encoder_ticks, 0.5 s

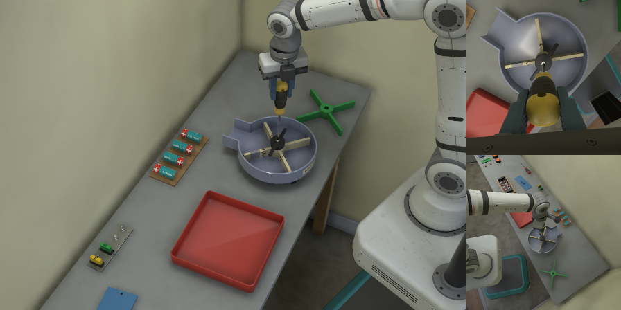R joints -15 11 110 0 59 44, 494 112 263, 0 0 -100, -50 -87 0, 31. Torso joints 487. Base. Camera -208 954 1268, 48 -46 -75, -69 -72 0
1882,2172,3299,2045,2723,2553,31,487,0,0,2048

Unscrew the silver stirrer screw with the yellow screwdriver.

1875,2174,3301,2044,2717,1765,0,487,0,0,2048
